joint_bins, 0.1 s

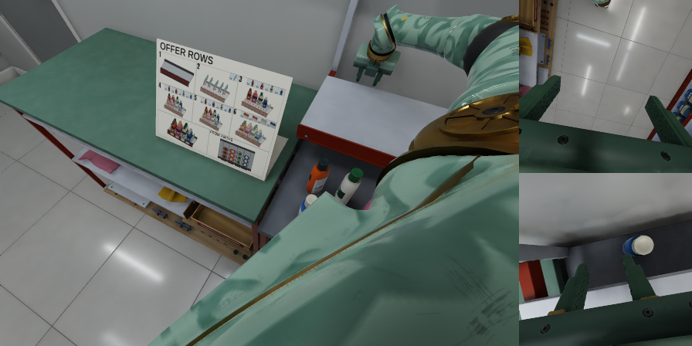R joints 50 80 -64 57 -122 66 33, 370 -766 986, 14 -36 -92, -93 -38 1, 44. L joints 168 67 -131 109 -113 142 -173, 324 379 1350, 1 1 -100, -43 90 0, 110. Torso joints 432. Base. Head -41 56. Camera 91 -46 1456, 42 -36 -83, -66 -75 0

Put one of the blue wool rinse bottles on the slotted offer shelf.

126 129 128 127 131 125 127 101 128 128 128 128 128 128 128 255 128 128 128 128 128 128
